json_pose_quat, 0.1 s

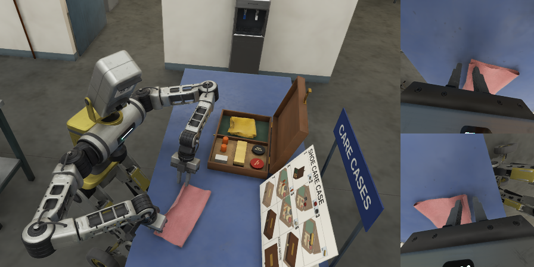R 361 -222 24, -1 25 -97, -100 -3 0, 26. L 354 18 24, 1 -25 -97, 100 3 0, 26. Base. Camera 740 -721 1037, -29 69 -66, 91 42 3
{"right": {"position": [0.361, -0.222, 0.024], "rotation": [0.086, -0.711, 0.692, 0.089], "gripper": 0.026}, "left": {"position": [0.354, 0.018, 0.024], "rotation": [0.091, 0.691, 0.712, -0.086], "gripper": 0.026}, "base": [0.000, 0.000, 0.000]}

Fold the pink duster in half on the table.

{"right": {"position": [0.344, -0.222, 0.041], "rotation": [0.085, -0.711, 0.692, 0.090]}, "left": {"position": [0.338, 0.018, 0.041], "rotation": [0.090, 0.691, 0.712, -0.087]}}
